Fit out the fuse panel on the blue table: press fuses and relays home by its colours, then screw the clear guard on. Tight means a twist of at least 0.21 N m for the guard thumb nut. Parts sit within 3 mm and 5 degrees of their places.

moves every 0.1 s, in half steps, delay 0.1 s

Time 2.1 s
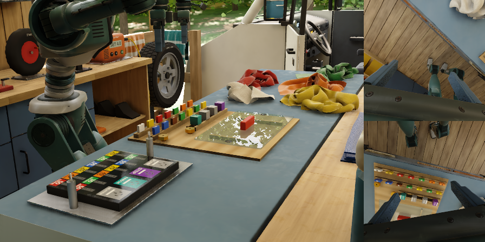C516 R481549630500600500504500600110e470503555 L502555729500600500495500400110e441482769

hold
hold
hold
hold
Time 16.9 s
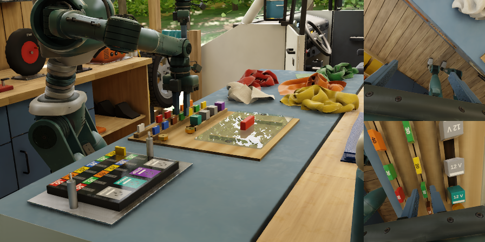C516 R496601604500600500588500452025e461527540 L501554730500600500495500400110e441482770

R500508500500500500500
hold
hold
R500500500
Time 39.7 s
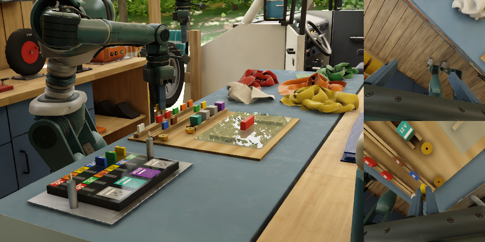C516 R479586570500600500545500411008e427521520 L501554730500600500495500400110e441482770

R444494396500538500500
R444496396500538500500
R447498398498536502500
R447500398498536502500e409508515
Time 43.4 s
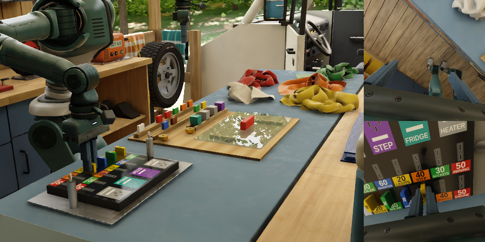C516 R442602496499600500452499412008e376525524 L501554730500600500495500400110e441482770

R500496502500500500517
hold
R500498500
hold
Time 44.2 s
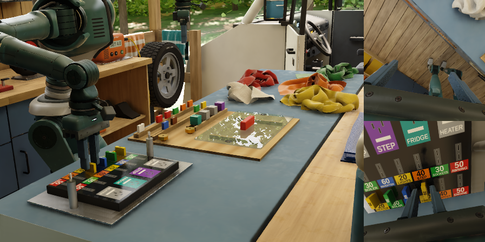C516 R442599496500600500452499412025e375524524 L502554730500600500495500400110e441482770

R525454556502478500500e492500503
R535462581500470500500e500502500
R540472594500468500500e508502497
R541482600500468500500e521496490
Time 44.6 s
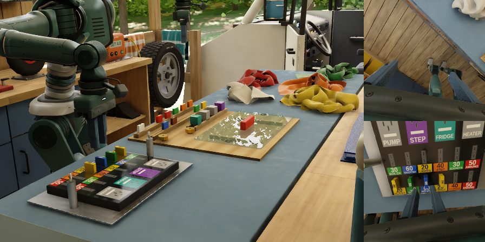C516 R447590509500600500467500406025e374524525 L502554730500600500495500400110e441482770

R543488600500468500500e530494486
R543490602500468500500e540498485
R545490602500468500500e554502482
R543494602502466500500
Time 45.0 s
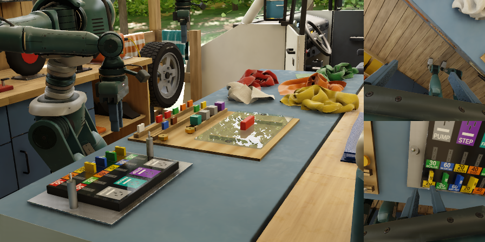C516 R456587530500600499490499401025e380523522 L502554730500600500495500400110e440482770

R543496604502466502500
R543496602500468500500
R543498602500468500500
R543498602502468500500
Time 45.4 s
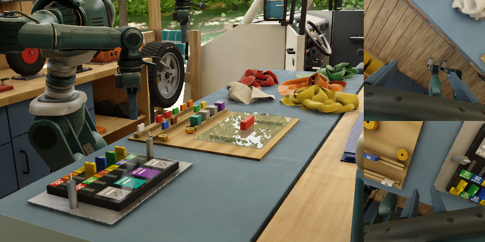C516 R464586552500600499514499401025e395522518 L502554730500600500495500400110e441482770

R545500604502468500500
R545500604502468500500
R543502604500466500500e623494518
R543502604500466500500e625492530
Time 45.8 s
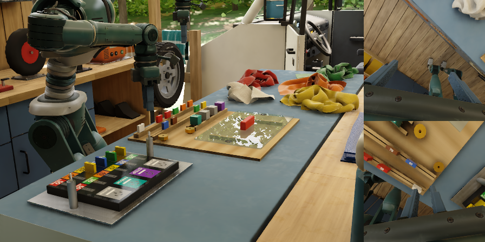C516 R473586574499600500537500407025e419521518 L502554730500600500495500400110e441482770

R543504602502468498500e619494541
R543506604502468498500e613496552
R543508602502468500500e611500563
R543508602500468500500e604502570
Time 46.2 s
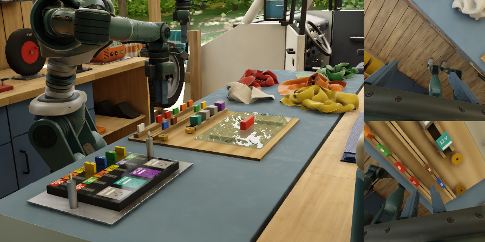C516 R481587595500600500558500418025e444520527 L501554730500600500495500400110e441482770

R543510602502468500500e596504578
R543514602502468500500
R541518602502468500500
R540522598500468498500
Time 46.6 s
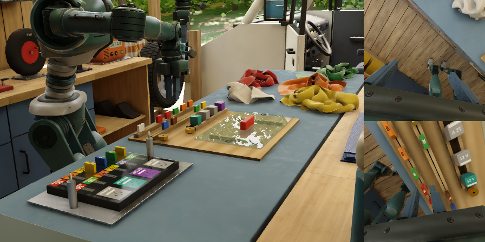C516 R490590617499600500575501434025e464521544 L501554730500600500495500400110e441482770

R537528589500470498500
R528530564502476498500
R515532538502482500500
R507520517
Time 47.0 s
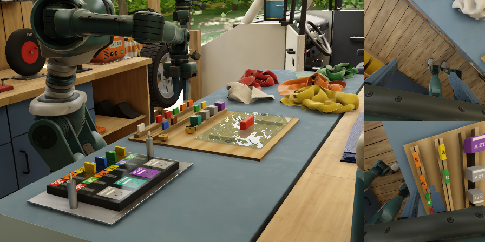C516 R496596633500600500587500450025e476525561 L502554730500600500495500400110e441482770

hold
hold
R500500498
hold
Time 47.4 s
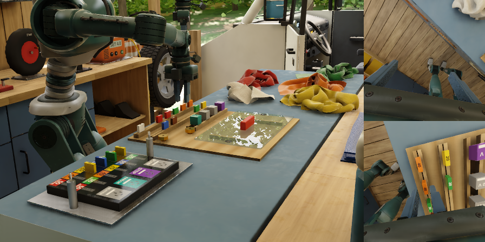C516 R497597634500600501588500452025e477526563 L501554730500600500495500400110e441482770

hold
hold
R500500498
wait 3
R502510500
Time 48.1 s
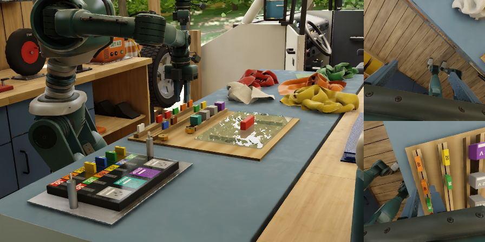C516 R497597634500600501588500452025e477526563 L501554730500600500495500400110e441482770

R502520500
R502528500
R502528502
R500518500
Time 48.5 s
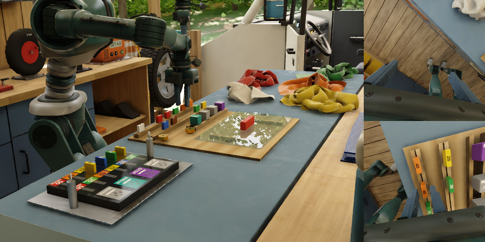C516 R497602634500600501588500452025e477528563 L501554730500600500495500400110e441482770

R500508500
hold
hold
R500498500500500500475
hold
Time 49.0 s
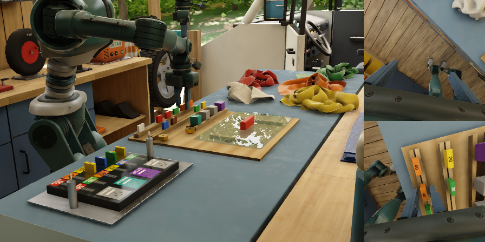C516 R497603634500600501588500452025e477530563 L501554730500600500495500400110e441482770

hold
R500500500
hold
hold
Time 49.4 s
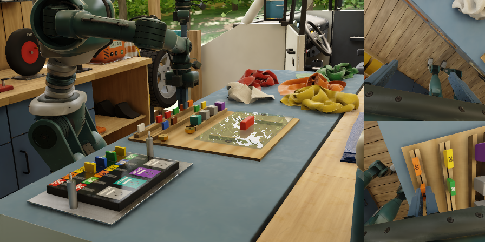C516 R497603634500600501588500452008e477529563 L501554730500600500495500400110e441482770

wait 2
R500496500
R498476498500502500500
R497454494500506500500
R489438472500516500500
R478434447500524500500e474456446
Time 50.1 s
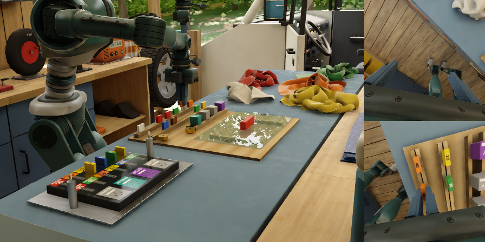C516 R497598634500600501587500450008e476527562 L502554730500600500495500400110e441482770

R468440423500528500500
R461452410498530502500
R458462402498530502500
R457472400500530502500
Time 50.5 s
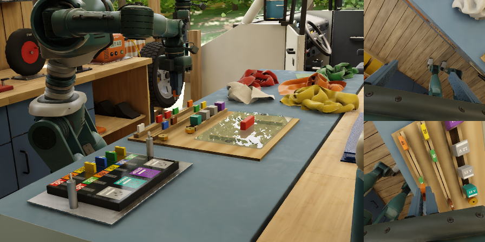C516 R491586619500600501576500435008e468520548 L501554730500600500495500400110e440482770

R457480398500530500500
R457486396498530500500
R455488396498528500500
R455490396498528502500e386500442
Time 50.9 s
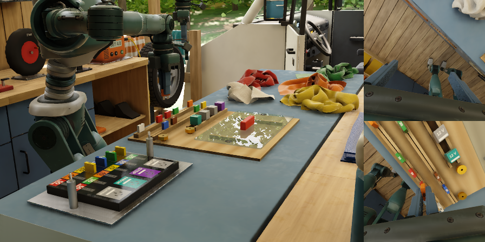C516 R482581598500600501560500420008e449519530 L501554730500600500495500400110e440482770

R457492398500530502500e382498455
R457496396500530500500
R455498396498530500500
R455498396498530500500
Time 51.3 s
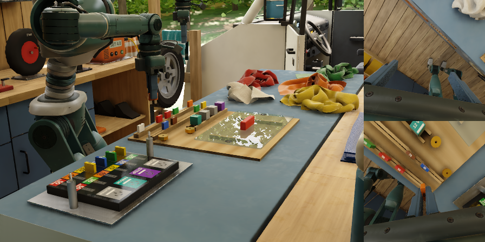C516 R474579576500600501541501409008e424519519 L502554730500600500495500400110e441482770

R455500396500530502500
R455504396500530502500
R457506396498530500500
R457506398498528500500
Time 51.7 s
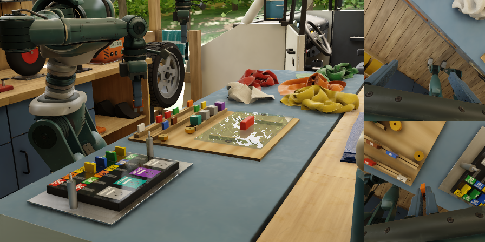C516 R465579554500600501521501402008e399522518 L501554730500600500495500400110e441482770

R455508398500530500500e425512522
R455510396500530500500e435514522
R457512396498530500500e445510520
R457514398498530500500e457506518
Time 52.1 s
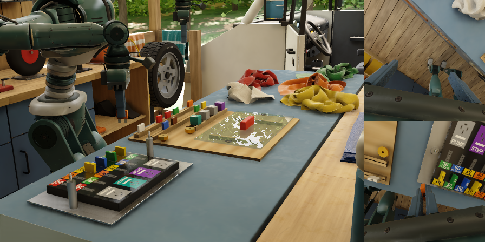C516 R456581533500600501499501400008e381524522 L502554730500600500495500400110e441482770

R457516400500530500500e468502514
R457520400500528500500e472504513
R457522400498528500500e481506510
R458526402498530500500
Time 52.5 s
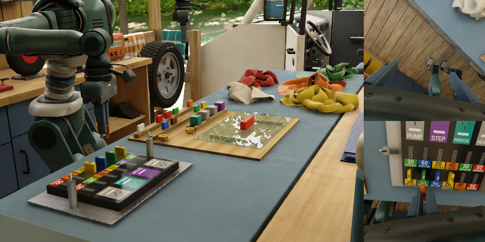C516 R447585511500600501478501402008e373526525 L501554730500600500495500400110e440482770

R461536408500530500500
R464542417500528500500
R477544441498520500500
R488538466498514500500e509508496
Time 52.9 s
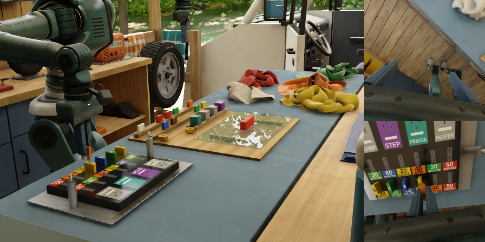C516 R439591491500600501458501409008e373525525 L501554730500600500495500400110e441482770

R496524487498508500500
hold
hold
hold
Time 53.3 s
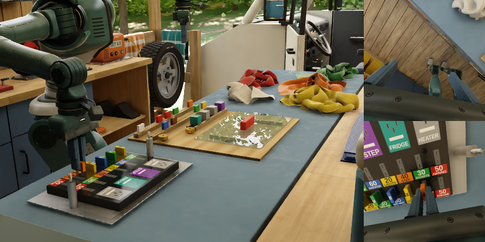C516 R437597487500600500452500412008e374526525 L501554730500600500495500400110e441482770

hold
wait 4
R498504500
R496508499
R496512499
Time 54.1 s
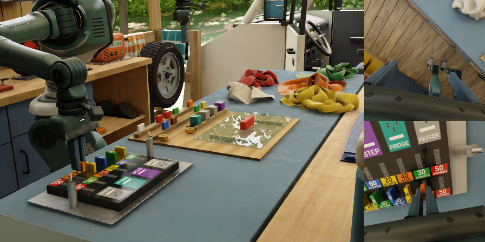C516 R437597487500600500452500412008e374526525 L501554730500600500495500400110e441482770

R498516500
R500522500
R500528500
R500532500
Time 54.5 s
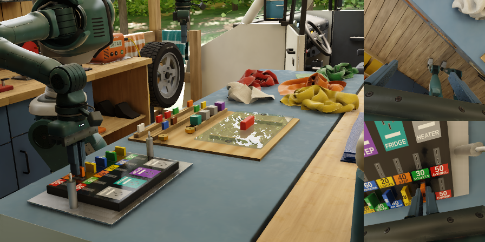C516 R437600487500600500452499412008e374526525 L501554730500600500495500400110e441482770

R500534500
R500532500
hold
hold
R500514500
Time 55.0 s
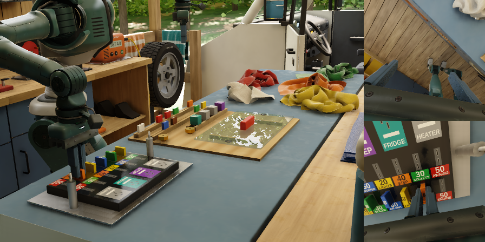C516 R437602487500600499452499412008e376526524 L501555731500600500495500400110e441482770

R500500500
R500496500
hold
hold
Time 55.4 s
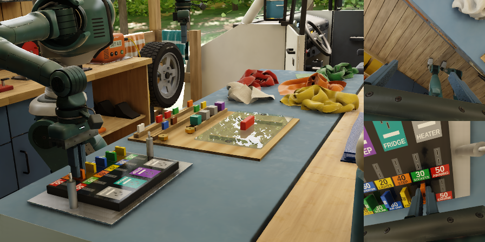C516 R437602487500600500452500412008e375526524 L501554730500600500495500400110e441482770

hold
R500496500500500500517
hold
hold
hold
